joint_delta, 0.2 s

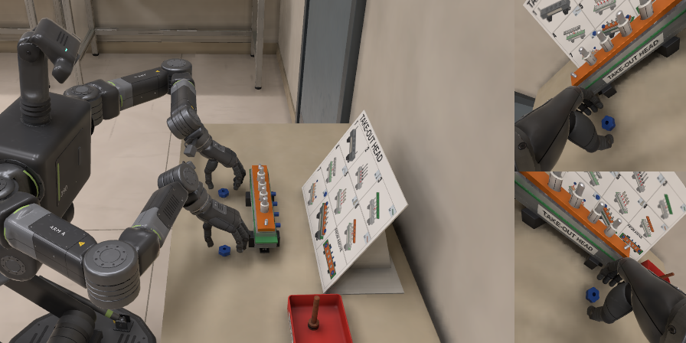R joints 97 28 -90 114 -128 81 -103, 494 -24 860, 0 0 -100, 98 20 0, 55, tips 15 12 125, 21 82 126, 4 82 126, -12 82 122, -28 84 110. L joints 94 58 -87 134 51 -89 87, 445 213 861, 0 0 -100, -98 -21 0, 55, tips 15 -12 124, 21 -82 125, 4 -82 125, -13 -82 122, -28 -83 109. Torso joints 192. Base. Camera 689 -1034 1773, -10 82 -56, 99 14 3

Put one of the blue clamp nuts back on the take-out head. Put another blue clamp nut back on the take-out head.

R483501487501476490509492t500505500i500495500m500495500r500495500l500495499 L476499487500467511510492t500496500i500505500m500505500r500505500l500505500 B500500500
